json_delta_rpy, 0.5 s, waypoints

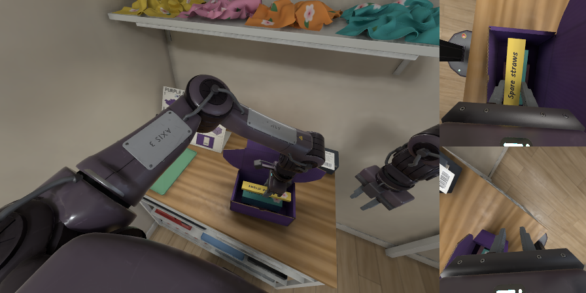R 528 -284 217, 0 1 -100, -73 -69 0, 30. L 484 -4 139, -3 17 -98, 99 15 0, 34. Base. Camera 129 29 731, 61 29 -74, 43 -90 0

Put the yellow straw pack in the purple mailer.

{"right": {"position": {"x": 0.0, "y": 2.1, "z": 1.0}}, "left": {"position": {"x": 4.5, "y": 3.1, "z": -11.5}, "rotation": {"roll": -0.3, "pitch": -0.1, "yaw": 0.0}, "grip": 0.22}, "base": {"forward": 0.1, "left": -0.1, "turn_left": 0.0}}
